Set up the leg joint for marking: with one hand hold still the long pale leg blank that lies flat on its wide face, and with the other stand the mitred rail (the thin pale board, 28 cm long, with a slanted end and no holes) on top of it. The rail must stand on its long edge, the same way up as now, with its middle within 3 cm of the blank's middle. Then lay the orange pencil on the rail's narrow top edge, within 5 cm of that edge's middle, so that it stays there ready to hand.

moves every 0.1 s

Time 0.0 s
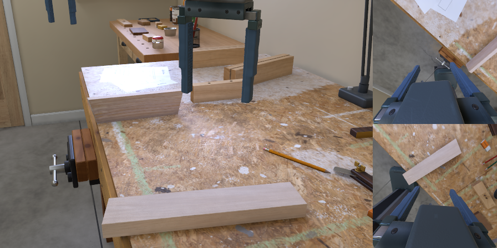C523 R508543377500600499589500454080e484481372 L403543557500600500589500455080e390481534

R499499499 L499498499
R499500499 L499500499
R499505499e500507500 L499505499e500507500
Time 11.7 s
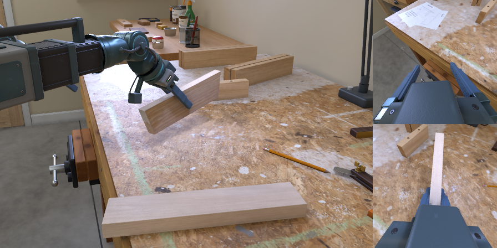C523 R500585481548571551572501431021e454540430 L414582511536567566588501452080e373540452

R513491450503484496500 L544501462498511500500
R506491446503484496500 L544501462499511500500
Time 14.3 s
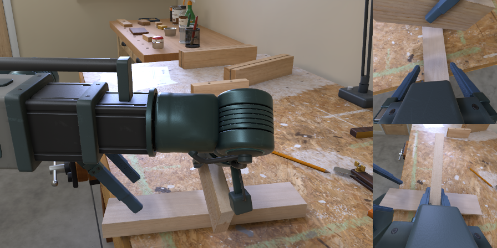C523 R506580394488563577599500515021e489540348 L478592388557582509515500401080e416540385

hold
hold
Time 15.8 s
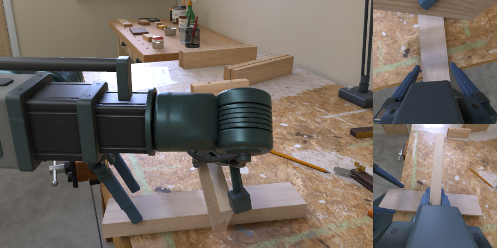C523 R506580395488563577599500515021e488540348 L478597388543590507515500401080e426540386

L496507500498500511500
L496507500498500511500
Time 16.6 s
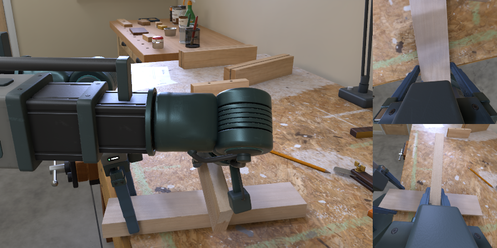C523 R506580395488563577599500515021e488540348 L476602388518598503515500401080e439540387

L498498500500500500480
hold
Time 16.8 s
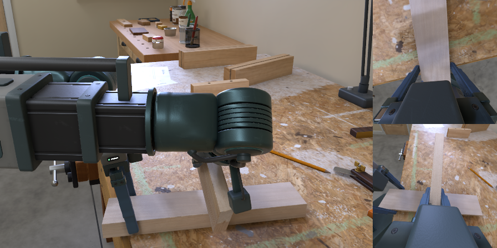C523 R506580395488563577599500515021e488540348 L476602388517598503515500401080e439540387

hold
hold
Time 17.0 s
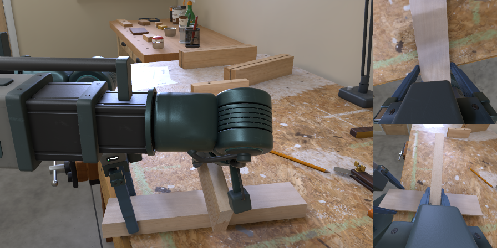C523 R506580395488563577599500515021e488540348 L476602388518598503515500401080e439540387

hold
hold
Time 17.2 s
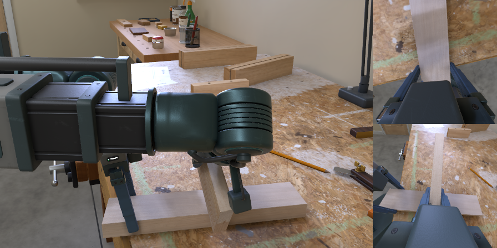C523 R506580395488563577599500515021e488540348 L476602388518598503515500401075e439540387

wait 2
R499501500498500500500
R499505500495500499500
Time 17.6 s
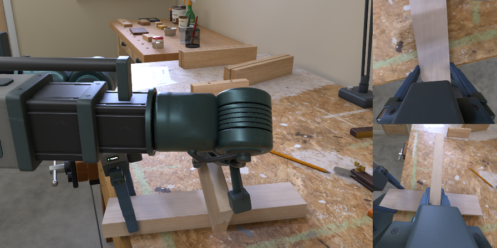C523 R506580395488563576599500515021e488540349 L476602388518598503515500401075e439540387

R499510500493500499500
R499513499491500498500
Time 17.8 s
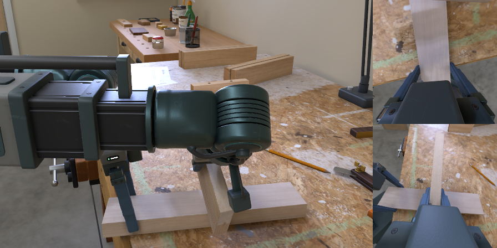C523 R506582395488566574599500516021e488540350 L476602388517598503515500401075e439540387

R499514499490500498500
R499513500490500498500 L499499500
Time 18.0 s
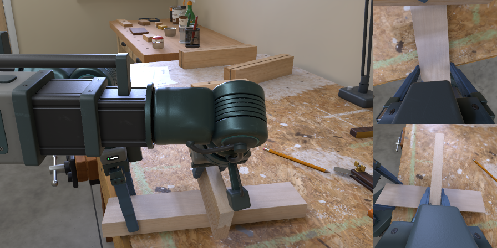C523 R506586395489573568599500516021e487540353 L476602388517598503515500401075e439540387

R499511500491500499500
R499509499492500499500
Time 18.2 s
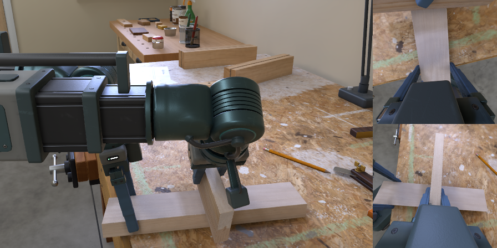C523 R506589395490578562599500516021e487540355 L476602388517598503515500401075e439540387

R499506499494500499500
R499503499496500499500
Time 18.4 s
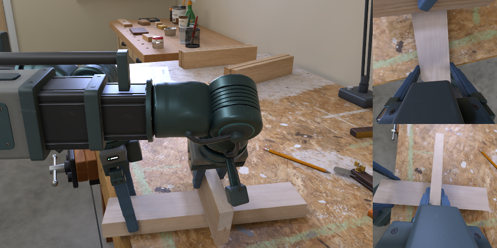C523 R506591395491580559599500516021e487540357 L476602388517598503515500401075e439540387

R499501499
hold
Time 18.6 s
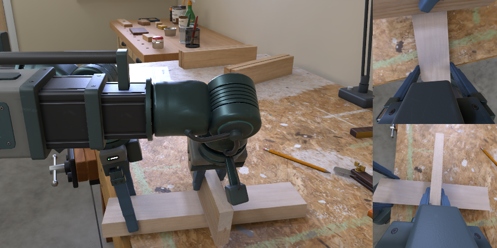C523 R506592395491582557599500516021e487540358 L476602388517598503515500401075e439540387

R499498500500500500500
R499499500500500500523
hold
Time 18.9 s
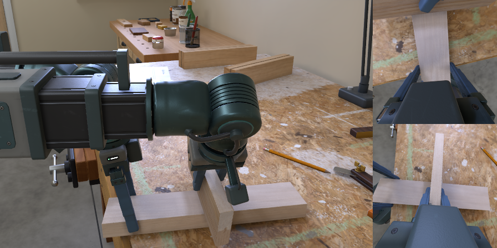C523 R506592395491582557599500516021e487540358 L476602388517598503515500401075e439540387

hold
hold
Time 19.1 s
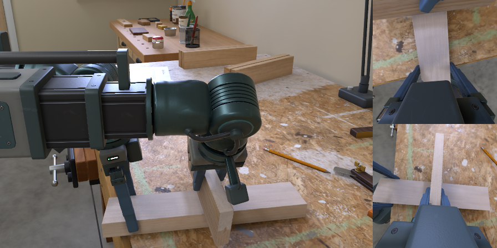C523 R506592394491582557599500516027e487540358 L476602388517598503515501401075e439540387

hold
hold
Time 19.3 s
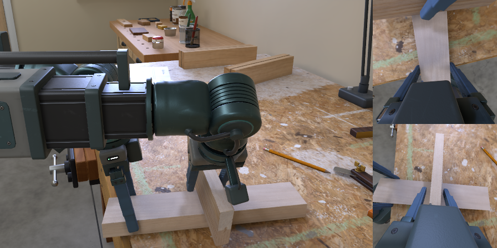C523 R506592395491582557599500516044e487540358 L476602388517598503515500401075e439540387

hold
hold
R498494505503500500500 L499499500500500500510
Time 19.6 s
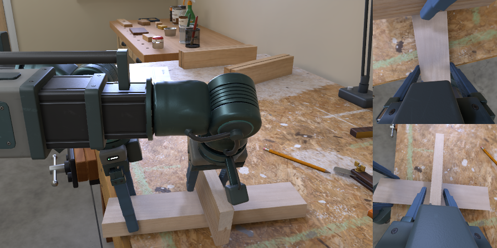C523 R506592395491582557599500516044e487540358 L476602388517598503515500401075e439540387

R497488512508500501500
R496479520514500502500
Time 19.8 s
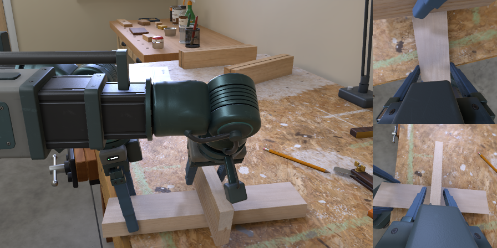C523 R506589398490577563599500516044e487540358 L476602388517598503515500401080e439540387

R495472526518500503500
R497467525520499503500
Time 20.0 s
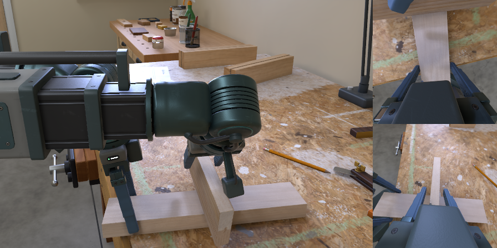C523 R505583404488568573599500516044e487540357 L476602388517598503515500401080e439540387

R501467517518498503500
R509475497513496502500
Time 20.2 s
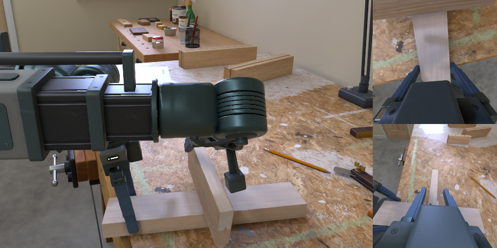C523 R505578406486560579599500517044e489540356 L476602388517598503515500401080e439540387

R517485478508493501496
R524493465503491501500
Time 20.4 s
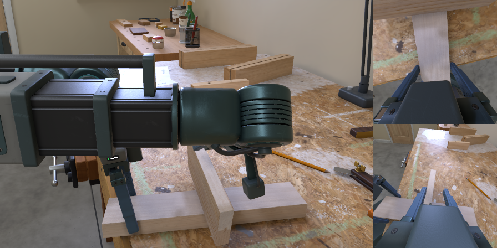C523 R510575400481554582597500523044e495540352 L476602388517598503515500401080e439540387

R527499461500490500500 L500498500500500498500
R527505474497490499500 L501496500501500493500
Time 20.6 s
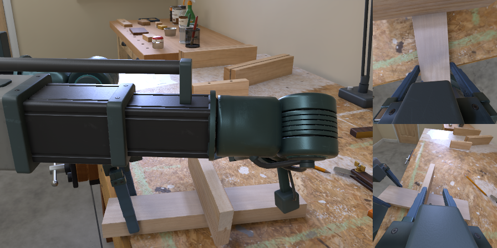C523 R516575392475555580595500530040e505540345 L476602388519598503515500401080e439540387

R527510493494490498500 L501493501502500489500
R527516516490490496500 L502490501502500486500
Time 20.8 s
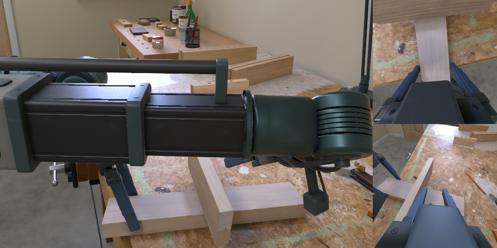C523 R522578392470559575593500537040e514540346 L476600388528596505515500401080e434540387

R526520531488491495500 L504486501503500483500
R526521540488491494500 L504481501503500480500
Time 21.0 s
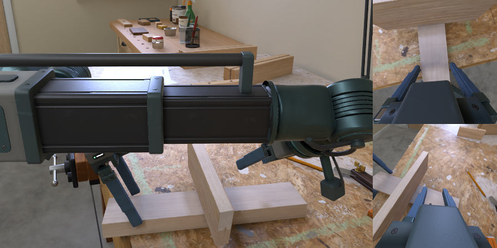C523 R528583400467567567590500544040e522540355 L478598388541591507515501401080e428540386

R527520541488491493500 L503477502503500479500
R528520542488491493500 L503473507504499478500
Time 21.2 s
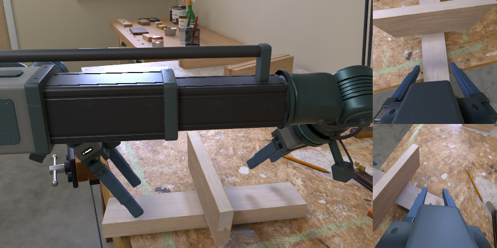C523 R534587409466574558587500550040e529540367 L478593389554584509515500401080e420540385

R527518541488491492500 L502472514504497479500
R528517542488491492500 L499477528503495485500
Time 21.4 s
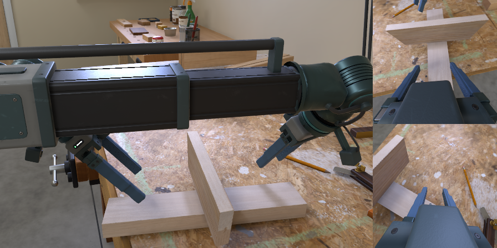C523 R541591418467581549583500556040e535540379 L479587392565575512518501402080e413540386

R528515541488491491500 L496485542502493491500
R529514541489491491500 L494492552501491496500
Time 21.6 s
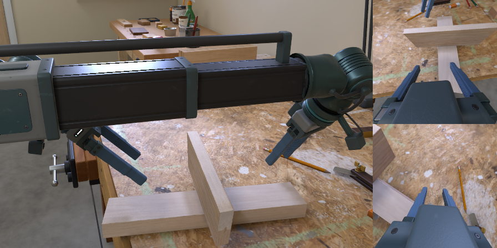C523 R547595426469587539579500562040e541540392 L478585403568571517524501403080e410540390

R528512541489491490500 L493496556500490498500
R526512538489492490500 L493498554500490499500
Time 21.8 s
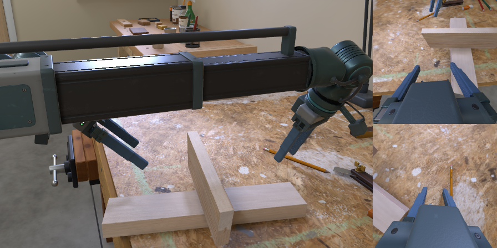C523 R553598435473591530574500567040e546540405 L477585415567571522531500405080e409540398

R523511532489493489500 L493499548500491500500
R516508520490495489500 L495499534501493500500
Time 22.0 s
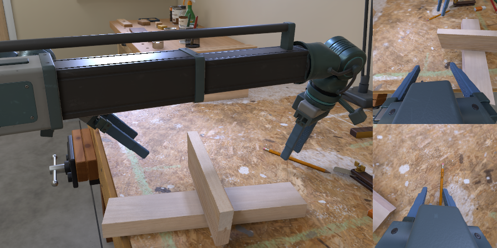C523 R557600440477595523572500570040e548540417 L476585422566571525535500406080e409540404

R507504508 L496498520501496500500
L497498508
